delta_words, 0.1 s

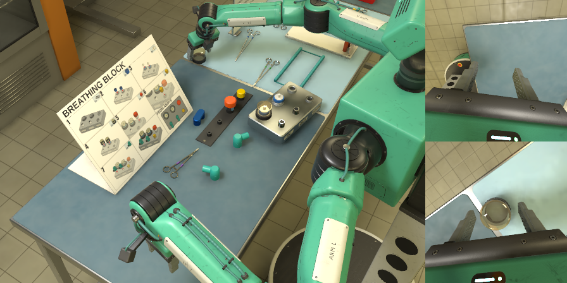R -54 1125 1460, -19 95 27, 82 0 57, 76. L -114 976 521, 1 100 0, -69 1 72, 62. Base. Camera 1158, 0 75 67, 100 0 0

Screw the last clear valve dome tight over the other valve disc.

R right 0 close 40 L right 0 B500500500
